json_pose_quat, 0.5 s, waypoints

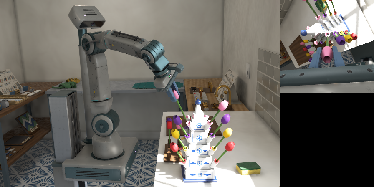R 403 -130 1322, 33 41 -85, -34 -79 -51, 25. Base. Camera 477 -1297 1608, -18 96 -23, 98 17 -4
{"arm": {"position": [0.403, -0.130, 1.322], "rotation": [0.246, -0.938, 0.212, -0.121], "gripper": 0.025}, "base": [0.000, 0.000, 0.000]}

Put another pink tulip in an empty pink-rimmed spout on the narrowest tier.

{"arm": {"position": [0.407, -0.129, 1.313], "rotation": [0.243, -0.937, 0.216, -0.126], "gripper": 0.023}}
